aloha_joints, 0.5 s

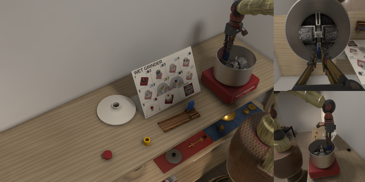R joints 34 7 25 89 0 58 -20, 494 -316 258, 0 0 -100, 25 97 0, 13. Torso joints 280. Base. Camera -35 1078 1360, 46 -51 -73, -74 -67 -1
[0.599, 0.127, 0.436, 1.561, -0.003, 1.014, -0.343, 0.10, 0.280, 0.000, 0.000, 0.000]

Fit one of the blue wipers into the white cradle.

[0.606, 0.129, 0.441, 1.565, 0.008, 1.004, -0.346, 0.00, 0.280, 0.000, 0.000, 0.000]
